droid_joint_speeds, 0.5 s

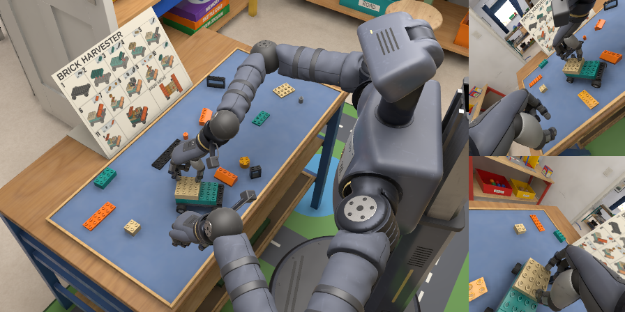R joints 79 18 -85 106 45 -84 78, 519 35 835, -1 3 -100, 98 17 -1, 24, tips 14 20 124, 15 75 125, 7 43 71, -10 40 63, -22 40 56. L joints 65 79 -61 136 70 -64 34, 424 244 882, 0 -1 -100, -91 43 0, 7, tips 15 -31 124, 15 -63 126, 7 -44 74, -10 -41 66, -21 -39 59. Torso joints 566. Base. Camera 191 772 1859, 17 -63 -76, -97 -25 0

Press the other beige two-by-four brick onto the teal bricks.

[0.07, 0.00, 0.08, 0.02, 0.09, -0.08, -0.03, 0.70, -0.001, 0.000, 0.000, 0.000, 0.001, 0.000, 0.000, 0.001, 0.002, 0.001, -0.001, 0.004, 0.000, 0.000, 0.003, 0.00, 0.00, 0.00, 0.00, 0.00, 0.00, 0.00, 0.92, 0.000, 0.000, 0.000, 0.000, 0.000, 0.000, 0.000, 0.000, 0.000, 0.000, 0.000, 0.000, 0.000, 0.000, 0.000, 0.000, 0.000, 0.000, 0.000]
